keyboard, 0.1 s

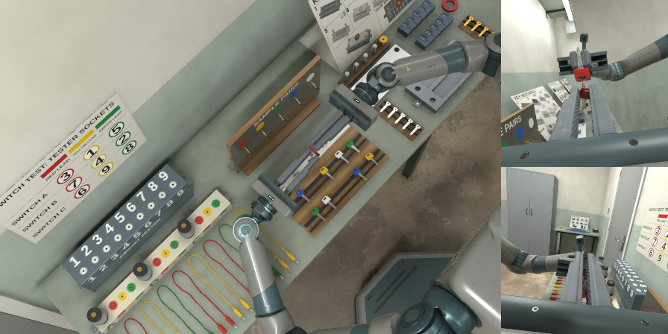R 48 1461 595, -71 0 -71, -71 0 71, 6. L 36 1518 583, 69 -21 69, 71 0 -71, 16. Base. Camera 1813, -8 94 34, 100 8 0

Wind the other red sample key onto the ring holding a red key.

R> x6 L> a1 r1 s1 k5 j4
